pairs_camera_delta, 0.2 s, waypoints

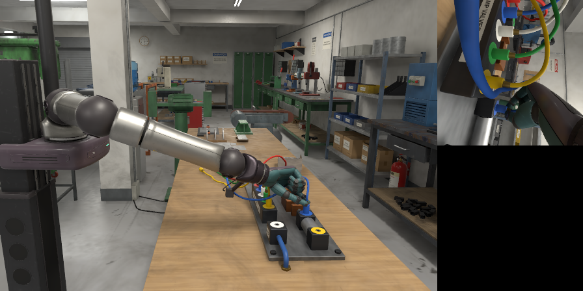R 236 157 937, 72 64 -26, 54 -29 79, 0, tips 12 41 124, 15 60 127, 7 45 63, -10 43 57, -22 41 51. Base. Camera 450, 1 -97 -22

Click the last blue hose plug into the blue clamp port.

position x=-3 y=+16 z=-1 rotation rx=+0.0 ry=-0.9 rz=+0.8 thumb thumb_x=+3 thumb_y=+6 thumb_z=-2 index index_x=+2 index_y=-13 index_z=-4 middle middle_x=+0 middle_y=+0 middle_z=+2 ring ring_x=+0 ring_y=-1 ring_z=+1 little little_x=+1 little_y=-1 little_z=+2 | base forward=+0 left=+0 turn_left=+0.0
